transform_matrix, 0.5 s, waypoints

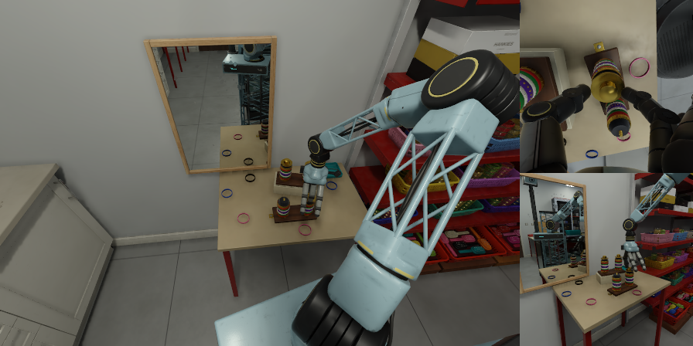R 567 -271 151, -5 3 -100, -85 52 6, 47, tips 0 -37 176, 30 124 157, 0 34 178, -30 125 157. Base. Camera 17 176 955, 66 -24 -71, -34 -94 0
matrix: -0.521 -0.853 -0.046 0.567 -0.854 0.520 0.033 -0.271 -0.004 0.057 -0.998 0.151; gripper: 0.047; thumb: 0.000 -0.037 0.176; index: 0.030 0.124 0.157; middle: 0.000 0.034 0.178; ring: -0.030 0.125 0.157
base: 0.000 0.000 0.000

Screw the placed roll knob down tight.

matrix: 0.020 -0.998 -0.055 0.567 -1.000 -0.020 0.012 -0.271 -0.013 0.055 -0.998 0.151; gripper: 0.027; thumb: 0.000 -0.030 0.175; middle: 0.000 0.026 0.177
